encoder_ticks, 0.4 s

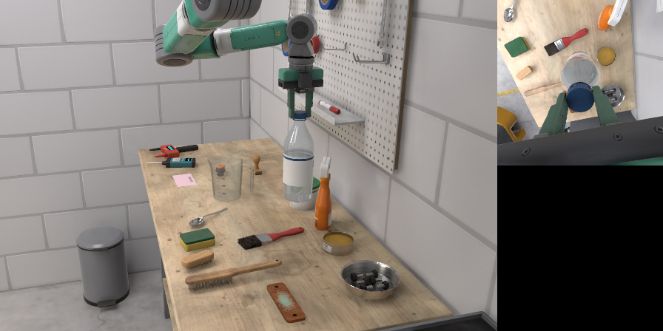R joints -21 67 102 139 -66 -100 61, 182 -235 419, 0 0 -100, 0 -100 0, 36. Torso joints 570. Base. Camera -1139 241 783, 91 -23 -35, -25 -97 -1
1813,2810,3203,3633,1294,906,2741,36,570,0,0,2048

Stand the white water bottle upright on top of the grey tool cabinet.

1815,2810,3199,3634,1291,905,2740,27,570,-130,-1,2046
